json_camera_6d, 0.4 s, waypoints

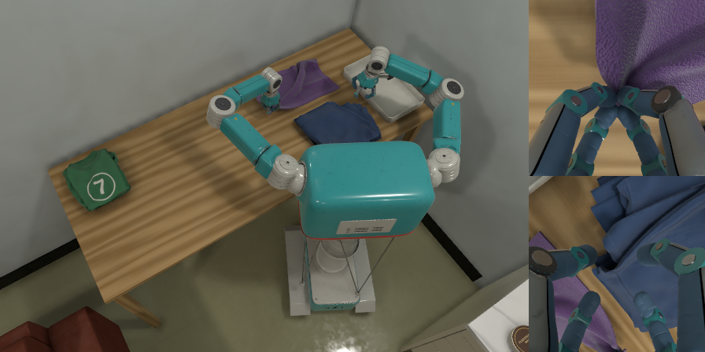R 407 -356 1779, -10 38 92, -68 65 -34, 46, tips 0 -29 123, 30 0 123, 0 30 123, -29 0 123. L 25 -296 1870, 0 42 91, 24 -88 41, 3, tips 0 10 123, 8 0 123, 0 -7 122, -9 0 121. Base. Camera 2351, 0 -47 -88
{"right": {"position": [0.407, -0.356, 1.779], "rotation": [0.730, 0.655, -0.194, -0.676, 0.651, -0.344], "gripper": 0.046, "thumb": [0.000, -0.029, 0.123], "index": [0.030, 0.000, 0.123], "middle": [0.000, 0.030, 0.123], "ring": [-0.029, 0.000, 0.123]}, "left": {"position": [0.025, -0.296, 1.870], "rotation": [-0.971, -0.217, 0.099, 0.238, -0.882, 0.406], "gripper": 0.003, "thumb": [0.000, 0.010, 0.123], "index": [0.008, 0.000, 0.123], "middle": [0.000, -0.007, 0.122], "ring": [-0.009, 0.000, 0.121]}, "base": [0.000, 0.000, 0.000]}

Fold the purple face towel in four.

{"right": {"position": [0.403, -0.361, 1.784], "rotation": [0.742, 0.646, -0.181, -0.663, 0.666, -0.341], "gripper": 0.040, "thumb": [0.000, -0.025, 0.122], "index": [0.024, 0.000, 0.121], "middle": [0.000, 0.024, 0.121], "ring": [-0.023, 0.000, 0.121]}, "left": {"position": [0.025, -0.295, 1.870], "rotation": [-0.971, -0.217, 0.100, 0.239, -0.881, 0.408], "gripper": 0.000, "thumb": [0.000, -0.022, 0.094], "index": [-0.032, 0.000, 0.078], "middle": [0.000, 0.031, 0.079], "ring": [0.029, 0.000, 0.081]}, "base": [0.000, 0.000, 0.000]}
